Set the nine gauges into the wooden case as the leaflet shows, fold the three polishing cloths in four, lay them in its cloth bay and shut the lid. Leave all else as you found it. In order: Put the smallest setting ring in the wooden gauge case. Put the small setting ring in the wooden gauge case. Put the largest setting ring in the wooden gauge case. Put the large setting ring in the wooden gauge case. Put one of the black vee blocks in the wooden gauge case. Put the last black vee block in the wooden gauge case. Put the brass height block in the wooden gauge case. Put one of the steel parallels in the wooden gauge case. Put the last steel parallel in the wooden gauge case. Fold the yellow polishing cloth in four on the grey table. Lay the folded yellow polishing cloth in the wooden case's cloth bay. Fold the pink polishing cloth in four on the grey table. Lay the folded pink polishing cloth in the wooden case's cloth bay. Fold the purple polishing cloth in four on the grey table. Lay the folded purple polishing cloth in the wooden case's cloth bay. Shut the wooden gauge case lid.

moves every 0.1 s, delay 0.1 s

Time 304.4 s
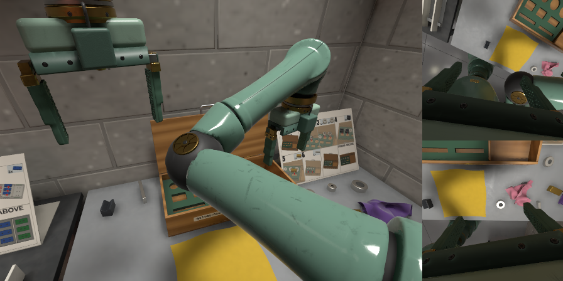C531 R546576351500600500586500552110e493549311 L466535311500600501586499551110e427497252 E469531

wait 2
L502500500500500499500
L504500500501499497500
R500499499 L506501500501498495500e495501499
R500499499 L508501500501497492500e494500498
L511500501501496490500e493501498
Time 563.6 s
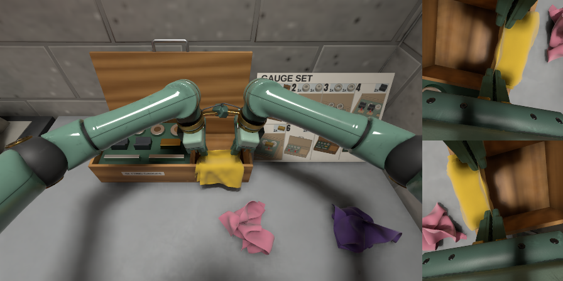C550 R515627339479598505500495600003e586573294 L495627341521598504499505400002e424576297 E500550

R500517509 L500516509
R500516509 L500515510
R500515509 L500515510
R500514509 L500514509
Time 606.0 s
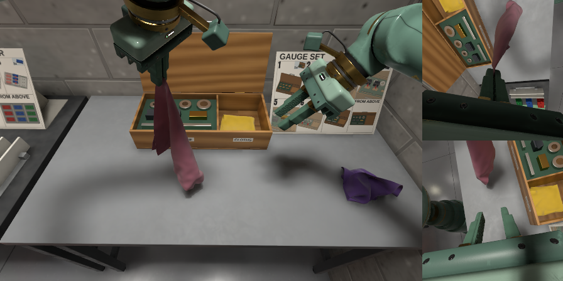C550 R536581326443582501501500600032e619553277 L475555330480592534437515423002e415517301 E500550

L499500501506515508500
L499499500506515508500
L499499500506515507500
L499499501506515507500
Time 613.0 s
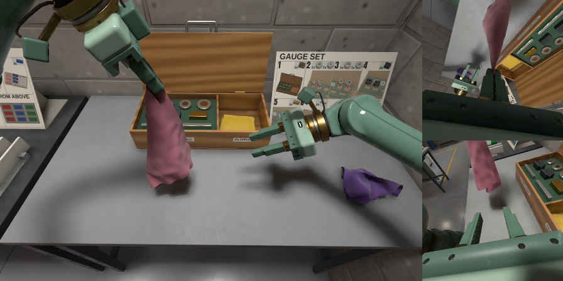C550 R522599323410544501501500600040e617576266 L476555324535593512475497597002e403549298 E500550

R494508498500500506500 L498499496498519505500e501486502
R493507498500500506500 L498499496498518505500e501487502
R494507498500500506500 L498499496499518505500
R495508498500500507500 L498499495499519505500
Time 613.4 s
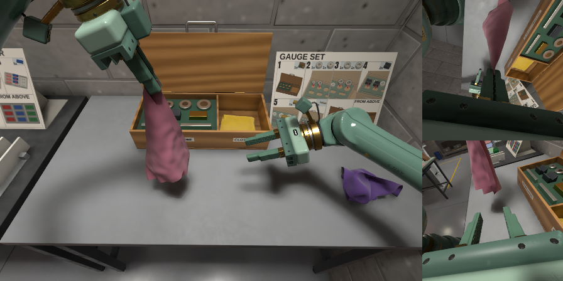C550 R519602322407536501501500600040e615581264 L475555322530595502501498600002e403544299 E500550

R495508498500500506500 L498499496499518505500
R497505499500500504500 L499499498499511504500
R498501499
hold
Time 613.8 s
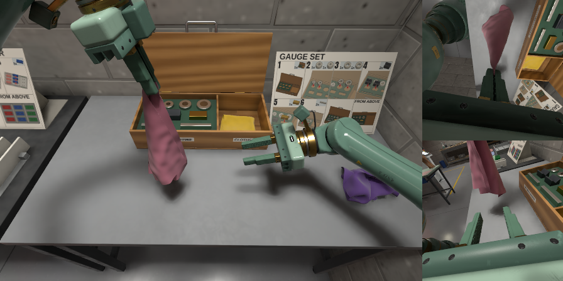C550 R518604322405530501501500600040e613585263 L475555321525597496518500598002e405542300 E500550

hold
hold
hold
hold
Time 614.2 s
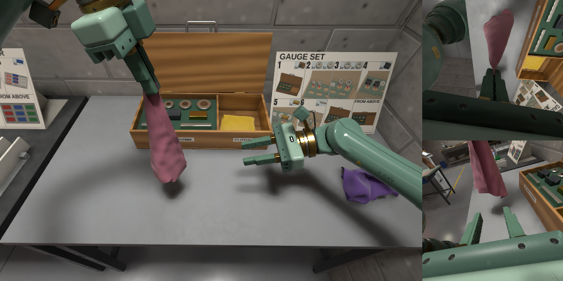C550 R518604322405531501501500600040e613584263 L475555321525597496518500598002e405542300 E500550

hold
hold
L500500499500501500500
hold
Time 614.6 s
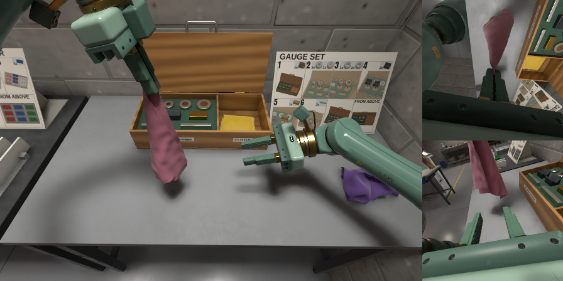C550 R518604322405531501501500600040e613584263 L475555321525597496518500598002e405542300 E500550

hold
hold
hold
hold
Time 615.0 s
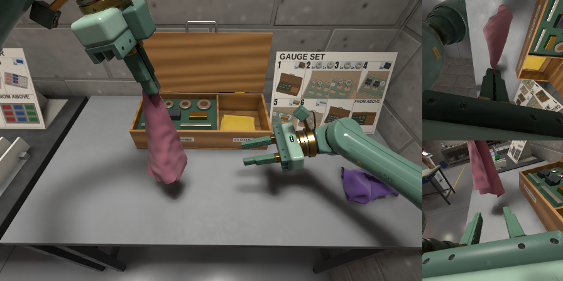C550 R518604322405531501501500600040e613584263 L475555321525597495519500598002e405542300 E500550

hold
hold
hold
hold
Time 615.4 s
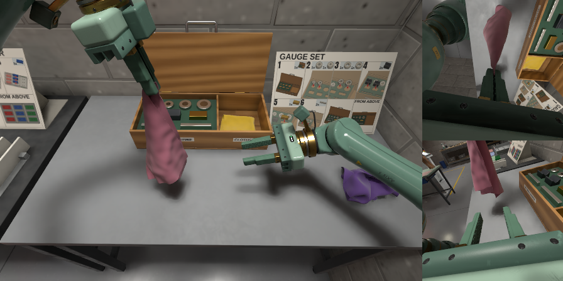C550 R518604322405531501501500600040e613584263 L475555321525597495519500598002e405542300 E500550

hold
hold
hold
hold
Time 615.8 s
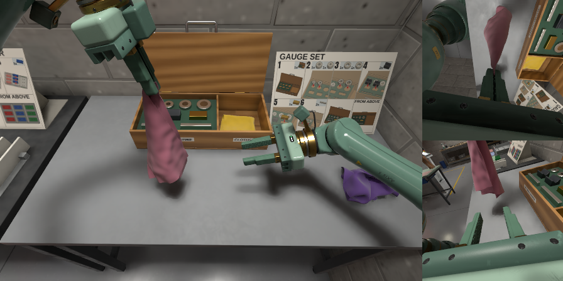C550 R518604322405531501501500600040e613584263 L475555321525597495519500598002e405542300 E500550

hold
hold
hold
hold
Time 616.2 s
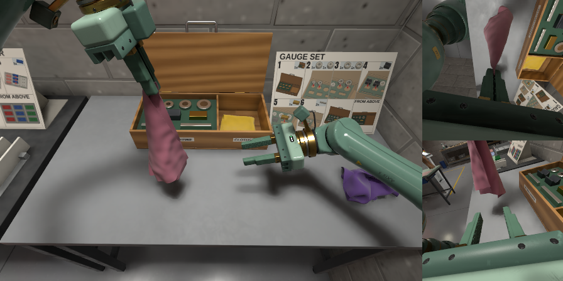C550 R518604322405531501501500600040e613584263 L475555321525597495519500598002e405542300 E500550

hold
hold
hold
hold
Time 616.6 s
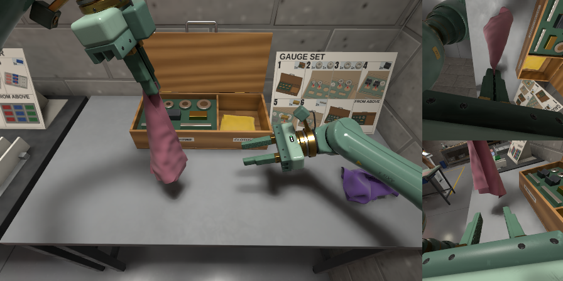C550 R518604322405531501501500600040e613584263 L475555321525597495519500598002e405542300 E500550

hold
hold
R491502501500494501494
R482504503499487503500
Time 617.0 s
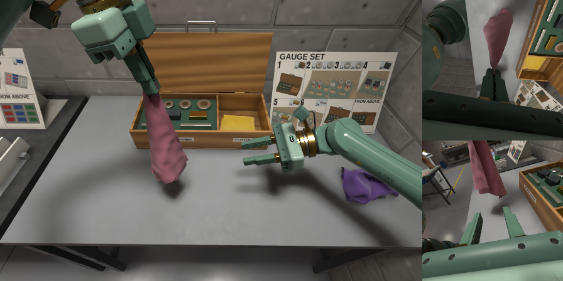C550 R517605322405530498498500600034e612585264 L475555321525597496519500598002e405542300 E500550

R477505505499484503500
R477504505499484503500
R478504504499484503500
R478504503499484503500 L500499499
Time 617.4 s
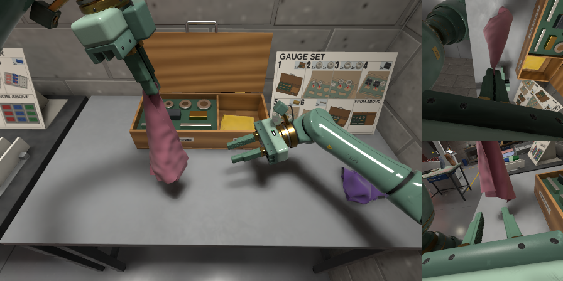C550 R507607324406525475475501597034e598588276 L475555321525597496519500598002e405542300 E500550

R478504504499484503500
R479504504499484503500e454499525
R479505504499484503500e448498524
R479505502500485503500e448495521
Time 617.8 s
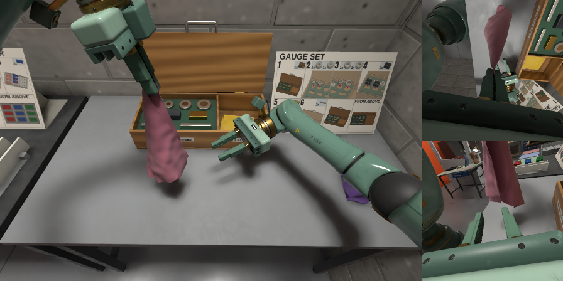C550 R499609326414520453453501588034e579587287 L475555321525597496519500598002e405542300 E500550

R479505496500490502500e461499510
R479506490e478508497
R480507487e487514490
R481506487e489514490
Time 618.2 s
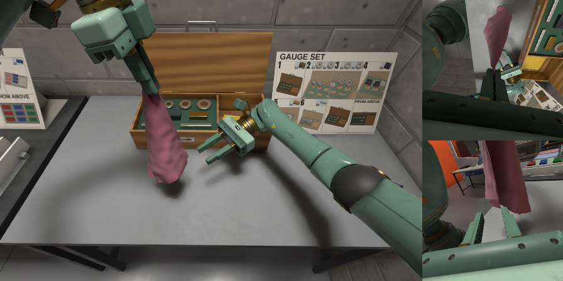C550 R490611323418518446445500583034e567589289 L475555321525597495519500598002e405542300 E500550

R487504492e493509493
R495501497e497504497
hold
hold
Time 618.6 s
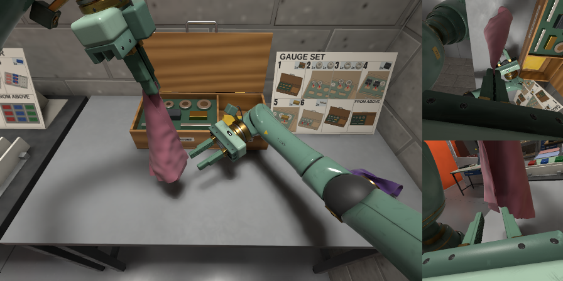C550 R487612321418519446445500584034e565592287 L475555321525597495519500598002e405542300 E500550

hold
hold
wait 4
R492503498
R484506496
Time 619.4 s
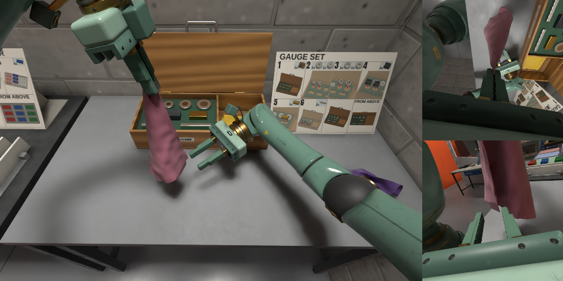C550 R486613321418519446445500584034e564592287 L475555321525597495519500598002e405542300 E500550

R483505494
R488503494
R491502493
R492502493
